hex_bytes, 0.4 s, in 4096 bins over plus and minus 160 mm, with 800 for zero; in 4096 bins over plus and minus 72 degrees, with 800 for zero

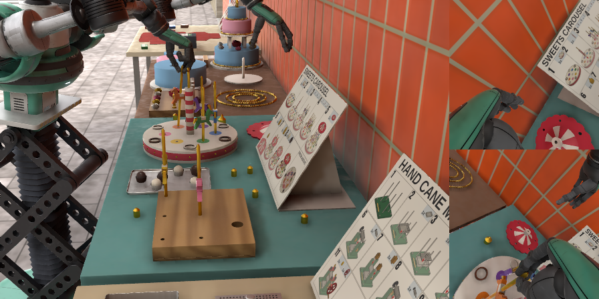R -144 375 1658, 1 100 0, 96 -1 29, 0, tips 16 43 122, 22 58 126, 6 58 125, -10 40 66, -22 39 60. L 141 313 1693, 0 100 0, -92 -1 39, 96, tips 15 12 123, 21 -106 124, 4 -106 125, -13 -107 122, -28 -104 102. Base. Camera 573, 0 37 93, 100 1 0

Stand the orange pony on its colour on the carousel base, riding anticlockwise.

7EC76D7DF78B81E800FFF800800800800800800800800800800800800800800800800800800800800800000800800800800800800800800800800800800800800800800800800
